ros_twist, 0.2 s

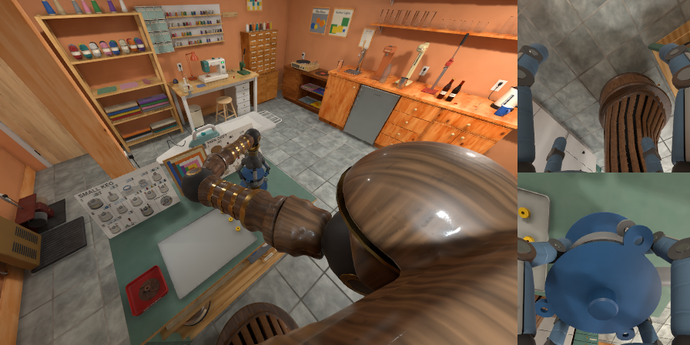R 701 -447 1016, 0 0 -100, -46 -89 0, 123, tips 0 -72 179, 72 -1 179, 0 71 179, -71 -2 179. L 50 563 867, 0 0 -100, 97 23 0, 195, tips 0 110 179, 110 0 179, 0 -110 179, -110 0 179. Base. Head -36 46. Camera 100 -47 1791, 56 -41 -72, -59 -81 0

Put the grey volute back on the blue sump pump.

right_twist: {linear: {x: 0.001, y: 0.003, z: -0.111}, angular: {x: 0.00, y: 0.00, z: 0.00}}
right_gripper: {position: 0.109}
right_thumb: {thumb_x: 0.000, thumb_y: 0.000, thumb_z: 0.000}
right_index: {index_x: 0.000, index_y: 0.000, index_z: 0.000}
right_middle: {middle_x: 0.000, middle_y: 0.000, middle_z: 0.000}
right_ring: {ring_x: 0.000, ring_y: 0.000, ring_z: 0.000}
left_twist: {linear: {x: 0.000, y: 0.000, z: 0.000}, angular: {x: 0.00, y: 0.00, z: 0.00}}
left_gripper: {position: 0.195}
left_thumb: {thumb_x: 0.000, thumb_y: 0.000, thumb_z: 0.000}
left_index: {index_x: 0.000, index_y: 0.000, index_z: 0.000}
left_middle: {middle_x: 0.000, middle_y: 0.000, middle_z: 0.000}
left_ring: {ring_x: 0.000, ring_y: 0.000, ring_z: 0.000}
cmd_vel: {linear: {x: 0.000, y: 0.000}, angular: {z: 0.00}}
head: {pan: 0.00, tilt: 0.00}
